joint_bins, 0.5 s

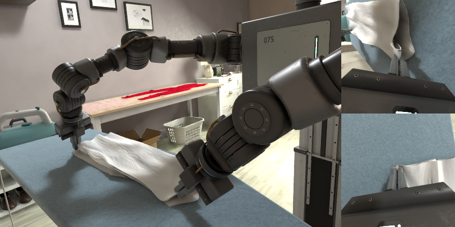R joints 98 18 -141 42 -75 17 7, 658 -479 994, -3 -45 -89, -95 -26 17, 3. L joints 98 27 -125 109 -13 -3 -2, 517 19 991, 14 -69 -71, -12 69 -71, 2. Torso joints 799. Camera 759 441 1275, -47 -86 -22, -86 50 -8

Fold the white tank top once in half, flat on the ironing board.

129 130 130 132 129 125 131 50 129 128 128 129 128 127 127 36 128
